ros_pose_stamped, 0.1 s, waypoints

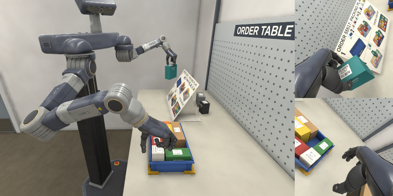R 481 -360 1041, 0 0 -100, 87 50 0, 76, tips 15 1 125, 24 92 126, 6 92 126, -10 40 66, -22 39 59. L 329 606 1128, 0 1 -100, -91 42 0, 30, tips 15 -16 124, 14 -78 125, 6 -45 63, -10 -42 56, -22 -42 51. Base. Camera 602 -780 1421, -31 86 -40, 94 33 -2
right_pose: {position: {x: 0.4808, y: -0.3600, z: 1.0411}, orientation: {x: 0.501, y: 0.865, z: -0.001, w: 0.000}}
right_gripper: {position: 0.0758}
right_thumb: {thumb_x: 0.0150, thumb_y: 0.0012, thumb_z: 0.1247}
right_index: {index_x: 0.0235, index_y: 0.0920, index_z: 0.1256}
right_middle: {middle_x: 0.0062, middle_y: 0.0920, middle_z: 0.1258}
right_ring: {ring_x: -0.0099, ring_y: 0.0404, ring_z: 0.0660}
right_little: {little_x: -0.0216, little_y: 0.0387, little_z: 0.0594}
left_pose: {position: {x: 0.3291, y: 0.6055, z: 1.1282}, orientation: {x: -0.541, y: 0.841, z: 0.002, w: 0.003}}
left_gripper: {position: 0.0304}
left_thumb: {thumb_x: 0.0150, thumb_y: -0.0159, thumb_z: 0.1243}
left_index: {index_x: 0.0142, index_y: -0.0778, index_z: 0.1253}
left_middle: {middle_x: 0.0064, middle_y: -0.0448, middle_z: 0.0627}
left_ring: {ring_x: -0.0103, ring_y: -0.0419, ring_z: 0.0560}
left_little: {little_x: -0.0218, little_y: -0.0419, little_z: 0.0511}
base: {forward: 0.0000, left: 0.0000, turn_left: 0.000}

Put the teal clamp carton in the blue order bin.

right_pose: {position: {x: 0.4809, y: -0.3599, z: 1.0413}, orientation: {x: 0.501, y: 0.865, z: -0.001, w: 0.000}}
right_gripper: {position: 0.0754}
right_thumb: {thumb_x: 0.0152, thumb_y: 0.0011, thumb_z: 0.1245}
right_index: {index_x: 0.0245, index_y: 0.0922, index_z: 0.1254}
right_middle: {middle_x: 0.0061, middle_y: 0.0922, middle_z: 0.1258}
right_ring: {ring_x: -0.0099, ring_y: 0.0404, ring_z: 0.0661}
right_little: {little_x: -0.0214, little_y: 0.0387, little_z: 0.0594}
left_pose: {position: {x: 0.3314, y: 0.5444, z: 1.1454}, orientation: {x: -0.519, y: 0.855, z: -0.001, w: -0.001}}
left_gripper: {position: 0.0155}
left_thumb: {thumb_x: 0.0159, thumb_y: -0.0386, thumb_z: 0.1194}
left_index: {index_x: 0.0170, index_y: -0.0553, index_z: 0.1206}
left_middle: {middle_x: 0.0064, middle_y: -0.0448, middle_z: 0.0626}
left_ring: {ring_x: -0.0096, ring_y: -0.0414, ring_z: 0.0565}
left_little: {little_x: -0.0214, little_y: -0.0419, little_z: 0.0510}
base: {forward: -0.0002, left: 0.0002, turn_left: 0.000}
